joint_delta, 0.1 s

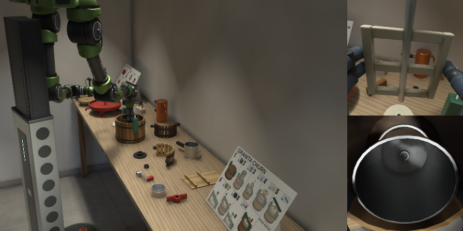R joints -36 23 62 19 -50 149, 531 141 930, -2 -2 -100, -51 -86 2, 113, tips 0 -67 145, 12 63 147, -12 63 147. L joints 50 -11 93 90 -89 -9, 500 381 1095, 100 1 0, 1 -100 0, 92, tips 0 54 145, 12 -55 147, -12 -55 147. Torso joints 816. Base. Camera -643 -1705 1753, 60 72 -34, 77 -64 2

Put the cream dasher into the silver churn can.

R500499502500499500509t500497500i500505500m500505500 L500499501500500500485t500477499i500520500m500520500 B500500500
